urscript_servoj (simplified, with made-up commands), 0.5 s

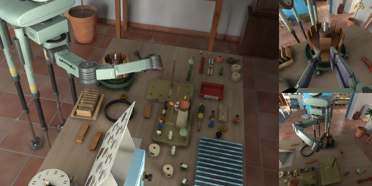R joints 15 102 -95 84 -25 106 -106, 543 261 145, -82 1 -57, 1 100 0, 27. Torso joints 612. Base. Camera 1572 -804 1251, -49 56 -66, 74 67 2
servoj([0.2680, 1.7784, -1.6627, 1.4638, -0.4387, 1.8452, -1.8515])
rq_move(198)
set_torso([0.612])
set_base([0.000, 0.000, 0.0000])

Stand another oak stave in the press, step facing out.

servoj([0.2774, 1.7527, -1.6729, 1.5008, -0.4637, 1.8117, -1.8514])
rq_move(218)
